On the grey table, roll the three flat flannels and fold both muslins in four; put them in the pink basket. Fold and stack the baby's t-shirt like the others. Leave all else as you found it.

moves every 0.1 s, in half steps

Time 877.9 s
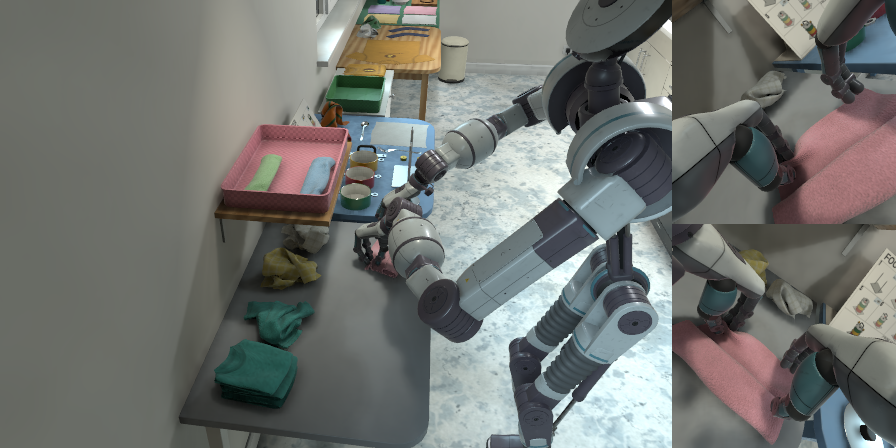C534 R550775658509600497402509520056t521520653i530596655m505596655e667689715 L526782626499600500585501447007t521466653i530439654m506438654e564722496

Lt501489498i499504499m500502499
Li499504499m500502500
Lt501492499m500502500
Li500505498
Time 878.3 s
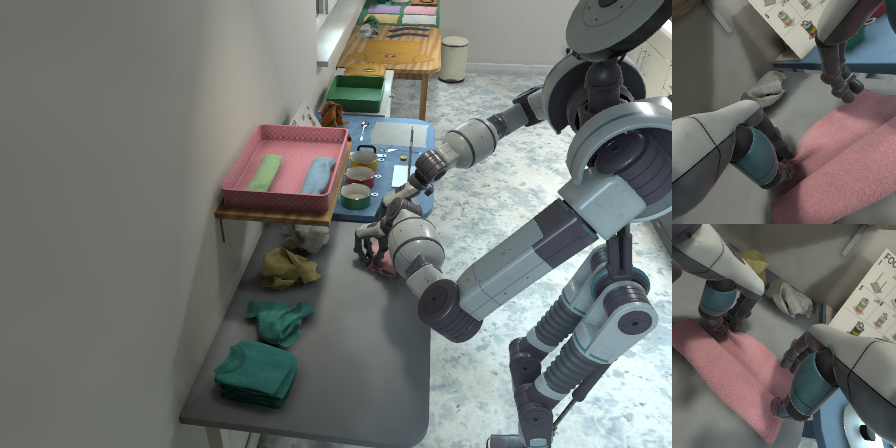C534 R550775658509600497402509520056t521520653i530596655m505596655e667689715 L526782626499600500585501447002t521462653i529440654m506440654e564722496

Lt501491498m500503499
R498502500
Lt501491498
hold
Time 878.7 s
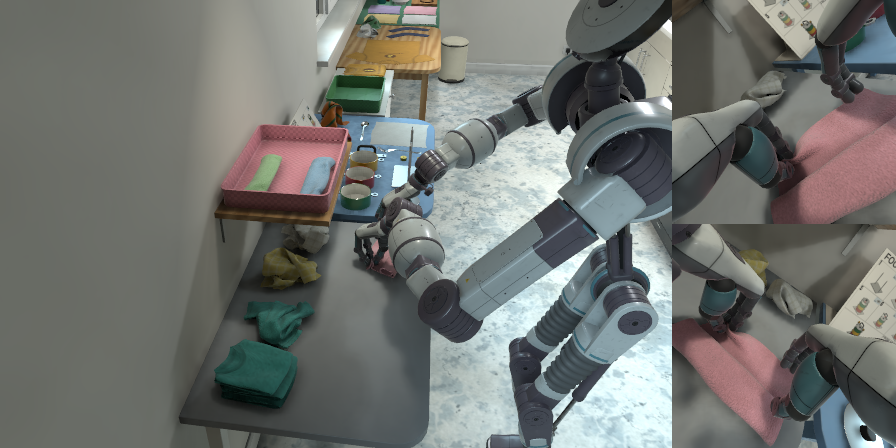C534 R550775658509600497402509520056t521520653i530596655m505596655e667689715 L526782626499600500585501447001t521462653i530440654m506441653e564722496

R498502502502500502500t500504500i500496500m500496500
R494504504t500505500i500494500m500495500
R490506505500500504500t500505500m500495500
R488506505500500504500t500504500i500496500m500495500
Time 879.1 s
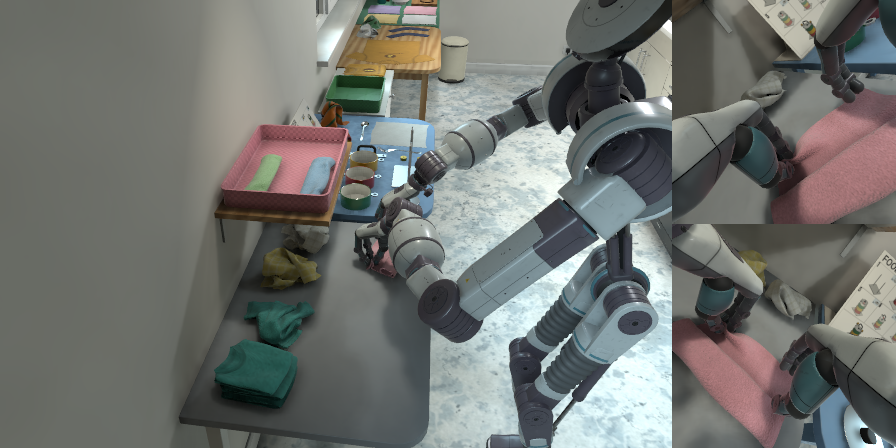C534 R549776659507600498402507520045t521525653i530590655m506591655e667690714 L526782626499600500585501447001t521462653i530440654m506441653e564722496

R488506505502500504500t500499500i500499500m500499500
R488504503502500504500t500503499i500496499m500499499
R488504503502500504500t500501500i500499500m500499500
R490506503500500504500t501500500i500499500m500499500
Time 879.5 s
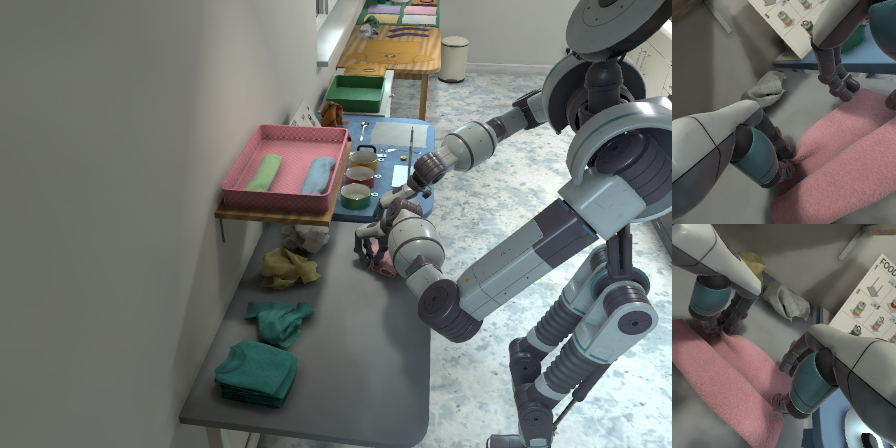C534 R547777660504600499402504520041t521527653i530588654m506589654e666692714 L526782626499600500585501447001t521462653i530440654m506441653e564722496

R490506505500500504500t500503500i500498500m500498500
R488506507502500504500t500501500i500501500m500499500
R488506505502500504500t500501500i500499500
R488506505502500504500i500501500m500501500e498502498
